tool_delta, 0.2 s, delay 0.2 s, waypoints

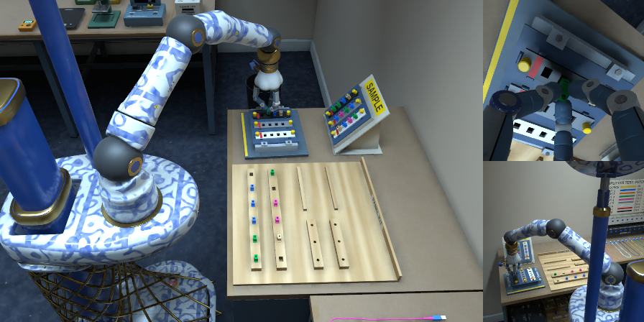R 86 875 1130, 3 100 -1, 100 -3 6, 9, tips 0 -10 147, 12 7 147, -11 7 147. Base. Camera 962, -1 71 70, 100 1 0

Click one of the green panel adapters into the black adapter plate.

R499500502500500500491t500505498i491497496m509496495 B500500500
